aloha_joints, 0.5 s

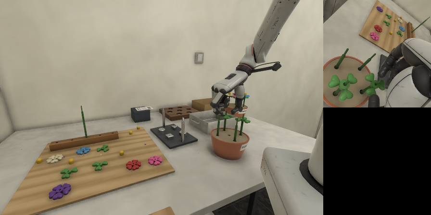R joints 76 22 112 13 80 -157, 268 -382 151, 0 0 -100, 80 61 0, 24, tips 24 35 155, 24 99 157, 9 62 105, -14 57 94, -30 56 85. Torso joints 582. Base. Camera 290 298 365, 37 -89 -27, -92 -38 -1
[1.333, 0.378, 1.950, 0.231, 1.404, -2.739, 0.18, 0.024, 0.035, 0.155, 0.024, 0.099, 0.157, 0.009, 0.062, 0.105, -0.014, 0.057, 0.094, -0.030, 0.056, 0.085, 0.582, 0.000, 0.000, 0.000]

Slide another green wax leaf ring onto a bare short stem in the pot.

[1.193, 0.271, 2.002, 0.263, 1.400, -2.641, 0.19, 0.024, 0.034, 0.155, 0.023, 0.099, 0.157, 0.009, 0.062, 0.105, -0.014, 0.058, 0.093, -0.030, 0.056, 0.084, 0.582, 0.000, 0.000, 0.000]
